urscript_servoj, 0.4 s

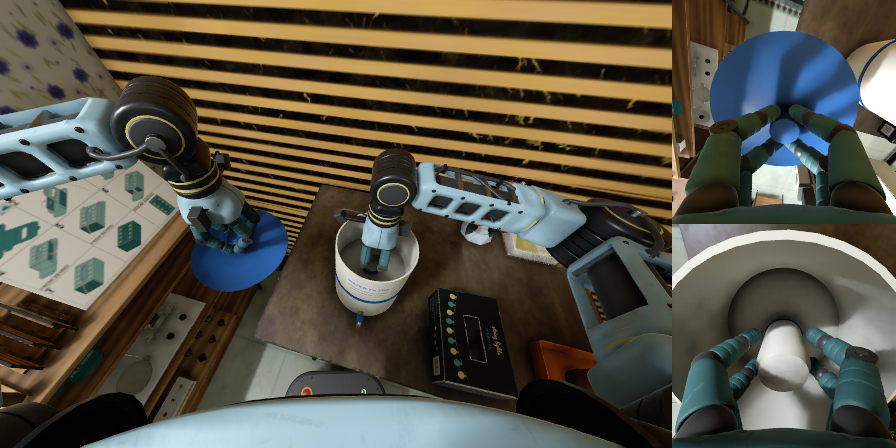R joints 73 38 -76 119 79 -99 93, 384 -95 196, 0 0 -100, 97 -25 0, 47, tips 19 -31 131, 19 31 132, -19 32 131, -19 -31 131. L joints 110 58 -93 128 -74 94 -19, 359 175 301, 0 0 -100, 0 -100 0, 7, tips 19 13 130, 19 -11 130, -19 -7 130, -19 7 130. Torso joints 742. Base. Camera 128 -1 641, 61 -2 -79, -3 -100 0
servoj([1.2655, 0.6673, -1.3277, 2.0846, 1.3804, -1.7334, 1.6200]) # right
rq_move(149) # right
set_thumb([0.019, -0.031, 0.131]) # right
set_index([0.019, 0.031, 0.132]) # right
set_middle([-0.019, 0.032, 0.131]) # right
set_ring([-0.019, -0.031, 0.131]) # right
servoj([1.9157, 1.0052, -1.6289, 2.2418, -1.2831, 1.6360, -0.3298]) # left
rq_move(238) # left
set_thumb([0.019, 0.013, 0.130]) # left
set_index([0.019, -0.011, 0.130]) # left
set_middle([-0.019, -0.007, 0.130]) # left
set_ring([-0.019, 0.007, 0.130]) # left
set_torso([0.742])
set_base([0.000, 0.000, 0.0000])

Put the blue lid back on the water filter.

servoj([1.3144, 0.6800, -1.3770, 2.0881, 1.4057, -1.6927, 0.4585]) # right
set_ring([-0.019, -0.031, 0.132]) # right
servoj([1.9163, 1.0048, -1.6283, 2.2416, -1.2821, 1.6366, -0.3296]) # left
rq_move(255) # left
set_thumb([0.017, 0.000, 0.125]) # left
set_index([0.022, 0.011, 0.118]) # left
set_middle([-0.015, 0.003, 0.125]) # left
set_ring([-0.015, -0.005, 0.123]) # left
set_base([0.000, 0.000, -0.0001])
